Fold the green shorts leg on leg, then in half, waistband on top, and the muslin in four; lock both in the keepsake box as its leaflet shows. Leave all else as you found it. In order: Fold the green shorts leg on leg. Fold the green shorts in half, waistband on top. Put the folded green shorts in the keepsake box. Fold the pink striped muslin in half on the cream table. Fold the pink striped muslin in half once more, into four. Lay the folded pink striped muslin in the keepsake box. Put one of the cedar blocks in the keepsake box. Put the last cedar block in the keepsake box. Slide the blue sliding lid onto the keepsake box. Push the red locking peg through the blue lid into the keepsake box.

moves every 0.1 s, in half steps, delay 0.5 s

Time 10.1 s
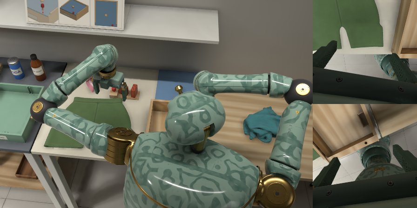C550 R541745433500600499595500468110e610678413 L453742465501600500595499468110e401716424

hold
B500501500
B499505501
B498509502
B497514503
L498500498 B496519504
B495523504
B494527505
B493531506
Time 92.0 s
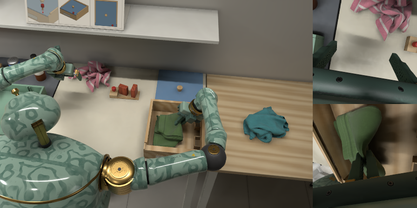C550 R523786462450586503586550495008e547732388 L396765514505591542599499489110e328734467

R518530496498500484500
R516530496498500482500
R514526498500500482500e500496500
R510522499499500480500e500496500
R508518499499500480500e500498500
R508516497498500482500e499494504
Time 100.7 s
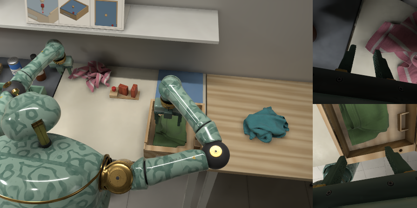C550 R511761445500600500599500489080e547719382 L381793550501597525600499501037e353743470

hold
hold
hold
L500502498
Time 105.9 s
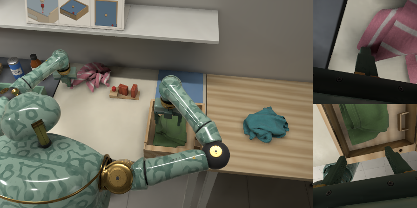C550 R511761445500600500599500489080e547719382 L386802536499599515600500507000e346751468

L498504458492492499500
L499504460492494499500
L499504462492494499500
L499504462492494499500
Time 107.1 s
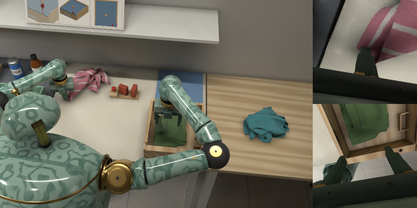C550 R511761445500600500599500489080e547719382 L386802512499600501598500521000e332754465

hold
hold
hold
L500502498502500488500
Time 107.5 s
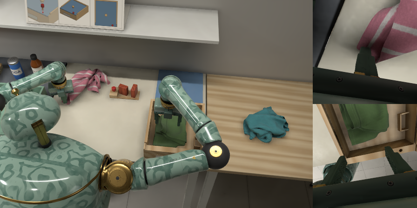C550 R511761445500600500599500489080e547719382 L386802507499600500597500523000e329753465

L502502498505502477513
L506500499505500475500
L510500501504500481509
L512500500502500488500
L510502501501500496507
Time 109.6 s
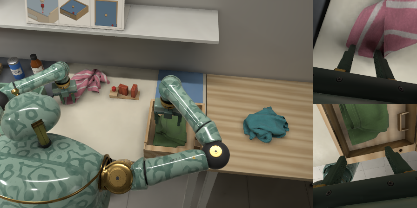C550 R511761445500600500599500489080e547719382 L390802508500600500597500524039e332753465

hold
L498502498
hold
L498502498500500500497
hold
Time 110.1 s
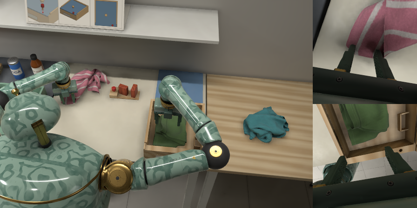C550 R511761445500600500599500489080e547719382 L390802508500600500597500524039e332753466

hold
hold
L500502500500500500497
hold
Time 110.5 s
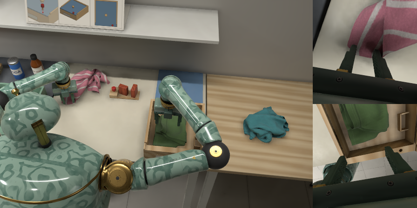C550 R511761445500600500599500489080e547719382 L390802508500600500597500524031e332753466

hold
hold
L498502498500500500496
hold
hold
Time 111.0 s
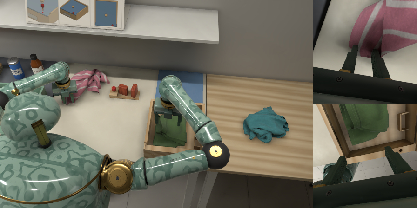C550 R511761445500600500599500489080e547719382 L390802508500600500597500524029e332753466

hold
L498502500500500500497
hold
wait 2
L498502498500500500497
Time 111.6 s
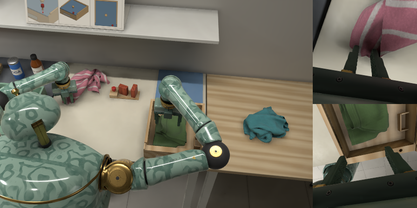C550 R511761445500600500599500489080e547719382 L390802507500600500597500524025e332753466

hold
hold
hold
L500502500500500500496
hold
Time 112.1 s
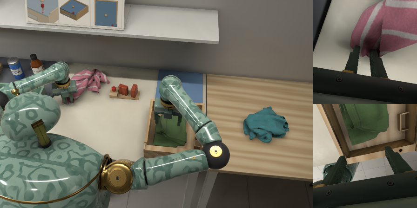C550 R511761445500600500599500489080e547719382 L390802508500600500597500524022e332753466

hold
hold
L498502498500500500497
hold
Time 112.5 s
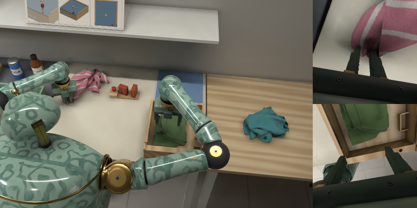C550 R511761445500600500599500489080e547719382 L390802507500600500597500524015e332753465

hold
hold
L498502498500500500494
L498502498500500500494
L498502498500500500495
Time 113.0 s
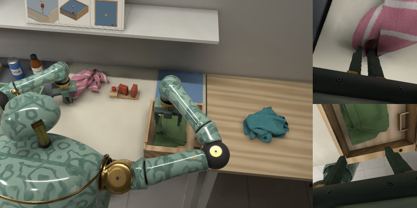C550 R511761445500600500599500489080e547719382 L390802507500600500597500524012e332753466

hold
hold
hold
R494498503504496501500 L499490494502504500500
R491498505506492503503 L500476488504506499500
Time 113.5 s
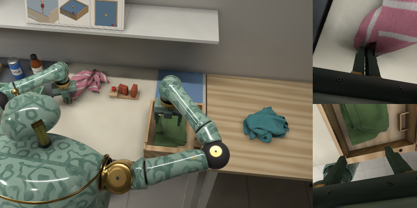C550 R511761445500600500599500489080e547719382 L390802507500600501597500524004e331753465

R489498506509490505500 L500466484506506499500
R489498506509490505500 L502464482506506499500
R489498506509490505500 L502466482506506501500
R487498506509490505500 L502464482506508501500
R485498506511490505500 L502462482508508499500
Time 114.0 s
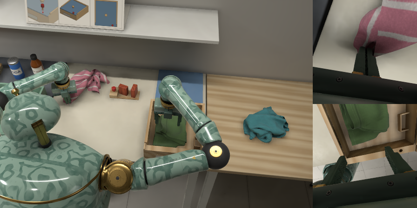C550 R511761445499600501599501490080e547719382 L390802507500600501597500523002e331753465

R485498506511488505503 L502458482508508499500
R485496506511488507500 L504458481508508499500
R485498506511488507500 L504458481508508501500
R485498506511488507500 L502458482508508501500
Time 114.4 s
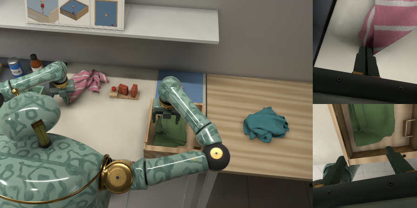C550 R508761446496600507600505497083e547720381 L390795503500600506598499519002e328749465

R485496508511486507500 L501454480508510499500
R483496508511486507500 L503456479510508497500
R483498508513486506504 L504454481513506494500
R483498506513486506500 L504454481515506494500
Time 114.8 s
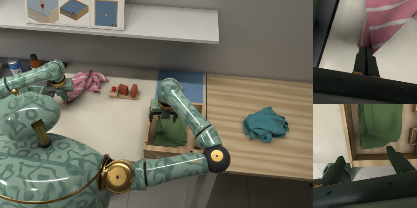C550 R505760448491599514599508506086e548722380 L390787500501599512599498513002e325744465

R483496506513486506500 L504452481515508494500
R481496507513486506500 L504452481515506492500e485486494
R481496509513484506503 L504452481515506492500e485488494
R481496509513484506500 L504452481517506492500e487484494
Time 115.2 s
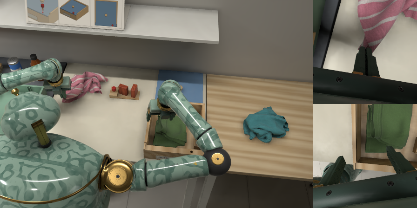C550 R502760450484597520598512517086e548723378 L391778495502598519600497506002e323739465

R481498507513486506500 L504450481517506492500e487482494
R481496507513486508500 L503448479517506492500
R481496509515484508503 L504450481517508492500
R481496509515484508500 L504450483517508492500
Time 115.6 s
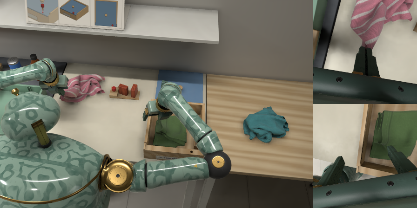C550 R498760451477594527595515528090e548725377 L392768492508595530600491501002e319735464

R481496507513484506500 L504450483515506492500
R481496507513484506500 L506448485515506492500
R479496507513484506503 L506448487517508494500
R481496507513486508500 L507450489517508494500
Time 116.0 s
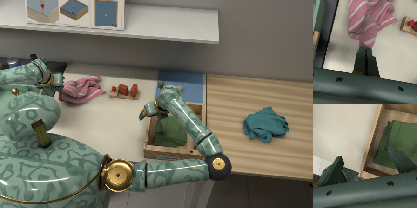C550 R494759453470589533590516540093e548726375 L392757488515590541599486495002e316731462

R481494507513486508500 L507448491517506492500e500490498
R481496507513484506500 L509448493517508494500
R481496507515484506503 L509450495518510496500
R481496507513486508500 L511450494516510496500
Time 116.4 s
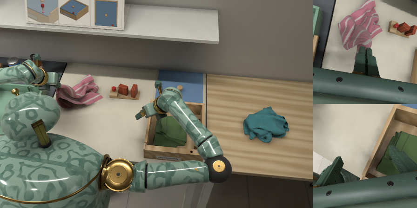C550 R490758455461584537584516552096e549728374 L393747484522583550597481488002e314726461

R481494507513486508500 L513450492516510496500
R483494506513486506500 L515452492516510496500
R482496504513486506503 L515452492516510496500
R482496504511486507500 L515454494514510496500
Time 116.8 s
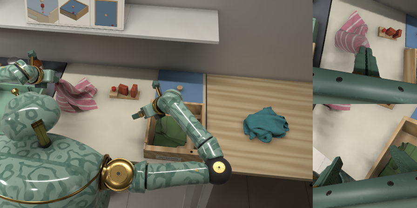C550 R486758457452578540577515562099e549728373 L395736482529575559596478480002e314723460

R484496504511486507500 L517454494514510496500e513494506
R484496504511488505500 L517456494514508496500e517494508
R485496506511488505500 L517458494514508496500
R484496504511488507500 L517458494514508496500
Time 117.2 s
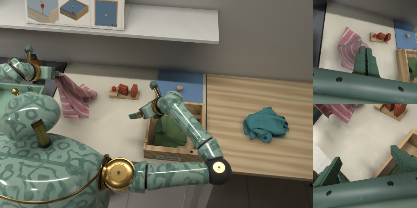C550 R482757458444571542569512572102e549729373 L398726481536567565593479471002e315720460

R484496504511488507503 L516460496514508496500
R486496504511488505500 L516460496514508496500
R486496504509490505504 L518462496512508496500
R486496502509490505500 L516464496512508496500
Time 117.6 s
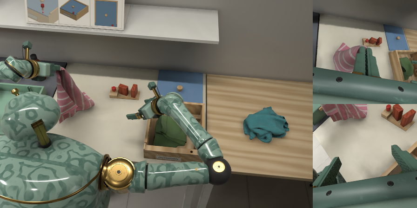C550 R478756459437565541561509579105e549730374 L401716480542559569591480463002e318718461

R488496502509490505500 L516466496512506496500
R488496502509490505500 L516468498510506497500e519500508
R490496501509492505500 L514470498510506499500e517502508
R494498501 L508482499e513500504
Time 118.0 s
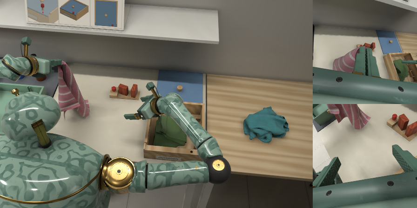C550 R475756461430559540553505585108e549731375 L405708479547552572588482455002e321716462

R496498501502498500500 L502492498
hold
hold
hold
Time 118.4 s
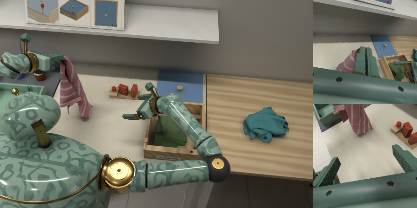C550 R473755461425554538547501589109e549731377 L408701479552545573585484450002e324715463

hold
hold
hold
hold
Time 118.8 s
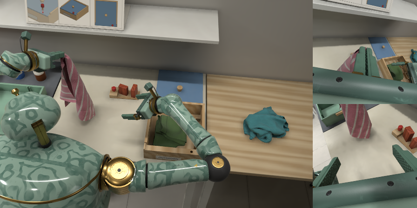C550 R472755462424553538544500590109e549731377 L409698479553543573584485448002e326714464

hold
hold
hold
hold
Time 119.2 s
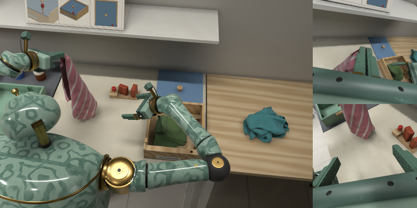C550 R472755462424553538544500590109e549731377 L409698479553543573584485448002e326714464

hold
hold
hold
hold
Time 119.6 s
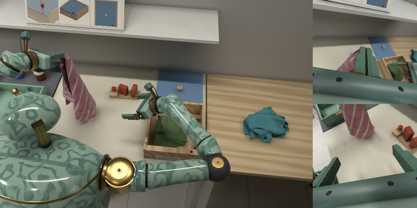C550 R472755462424553538544500590109e549731377 L409698479553543573584485448002e326714464

hold
hold
hold
hold
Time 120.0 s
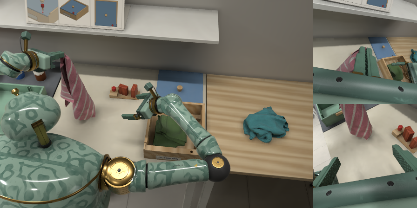C550 R472755462424553538544500590109e549731377 L409698479553543573584485448002e326714464

hold
hold
hold
hold
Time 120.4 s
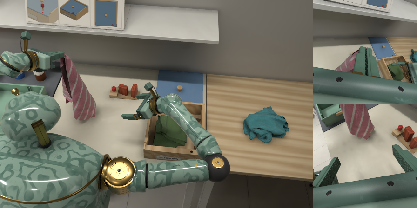C550 R472755462424553538544500590109e549731377 L409698479553543573584485448002e326714464

hold
hold
hold
hold
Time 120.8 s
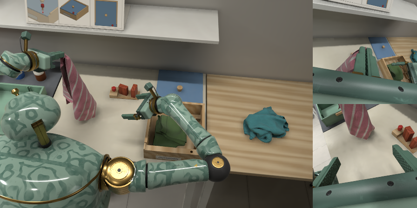C550 R472755462424553538544500590109e549731377 L409698479553543573584485448002e326714464

hold
hold
hold
hold
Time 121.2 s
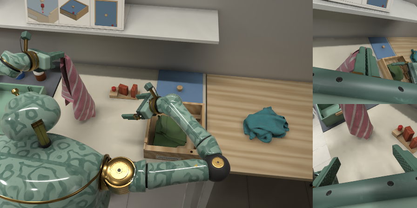C550 R472755462424553538544500590109e549731377 L409698479553543573584485448002e326714464

hold
hold
hold
hold
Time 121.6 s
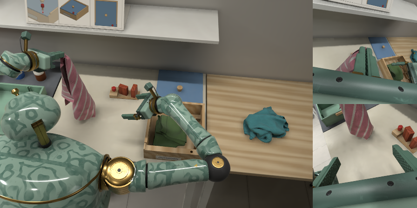C550 R472755462424553538544500590109e549731377 L409698479553543573584485448002e326714464

hold
hold
L498498502500496500500
L499498504500490500500
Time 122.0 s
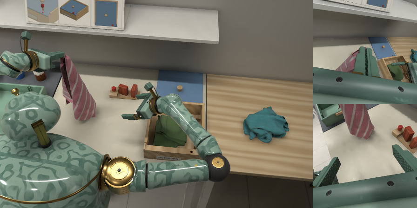C550 R472755462424553538544500590109e549731377 L409698479553543573584485448002e326714464

L497498504500486500500
L497498504500484502500
L497498506500482502500
L497496508500482502500
L495496509500482502500
L493498507500480502500
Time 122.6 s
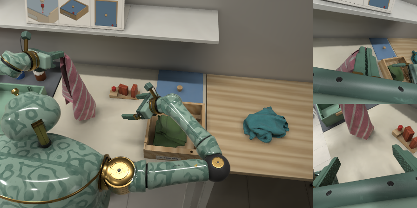C550 R472755462424553538544500590109e549731377 L409698480550543575586485451002e326713463

L495498507500480502500
L495496507500480502500
L495496509500478502500
L493496509500478502500
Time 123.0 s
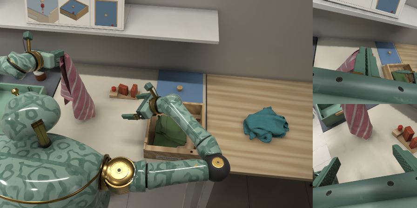C550 R472755462424553538544500590109e549731377 L409698481540544581592486462002e327707462

L493496509500476502500
L495498507500476502500
L495498507500478502500
L493496507500478502500
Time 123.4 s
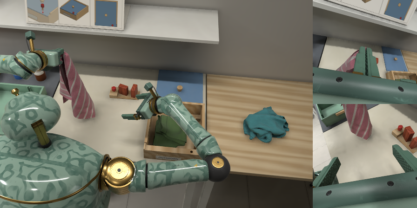C550 R472755462424553538544500590109e549731377 L408698483527544585596487476002e329699459

L493496507500476502500e520456471
L493496507500476502500e522456469
L493496507501476504500
L493498507500476502500
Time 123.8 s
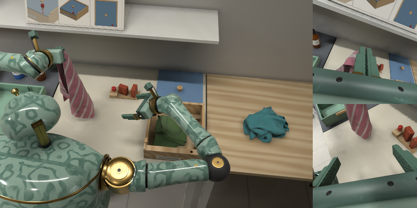C550 R472755462424553538544500590109e549731377 L406698485512545589599488493002e333691455

L495498507500476502500
L495496505500476502500
L495496505500478502500
L495496505500478502500
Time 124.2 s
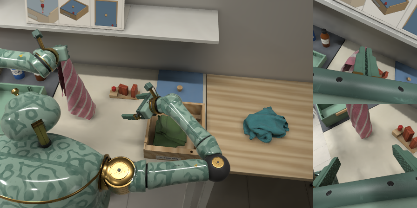C550 R472755462424553538544500590109e549731377 L405697487496545589599490510002e337683450

L495498505500478502500
L495496505500478502500e533476472
L495496505500480502500
L494496503500482502500
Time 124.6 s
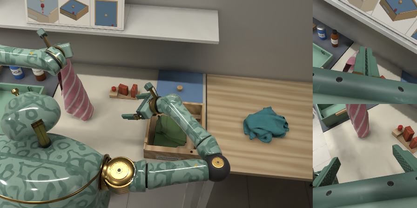C550 R472755462424553538544500590109e549731377 L404697489479545587596492527002e344676445

L494498503500482502500
L495498505500482502500
L496498503500482502500
L496498503500484502500
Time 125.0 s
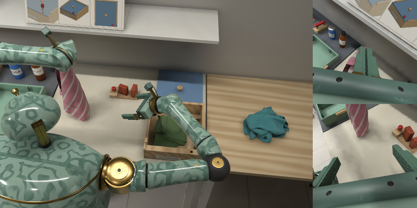C550 R472755462424553538544500590109e549731377 L403697490465544582590493542002e351671439

L496496503500486502500e529490478
L496496501500486500500
hold
hold
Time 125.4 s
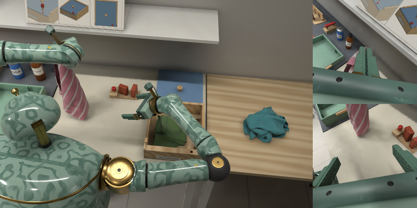C550 R472755462424553538544500590109e549731377 L402696492453544577584494554002e357669436

hold
hold
hold
hold
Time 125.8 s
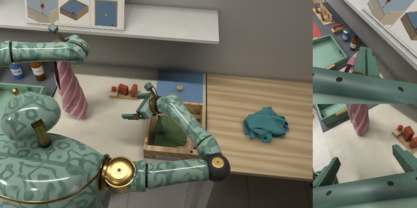C550 R472755462424553538544500590109e549731377 L401696492444543571577495563002e363667432

hold
hold
hold
hold
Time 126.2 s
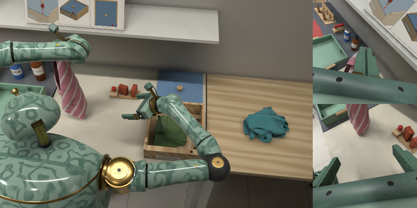C550 R472755462424553538544500590109e549731377 L401696492444544570577495564002e364667432

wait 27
L498500500498506502500
L498500498499514506500
L498498498499518506500
L498498498497518506500
L500498498497520506500
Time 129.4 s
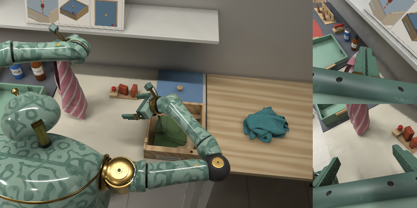C550 R472755462424553538544500590109e549731377 L401696492444544570577495564002e364667432

L499498496497522508500
L497498496497522508500
L498498498497522508500
L500500498497524508500
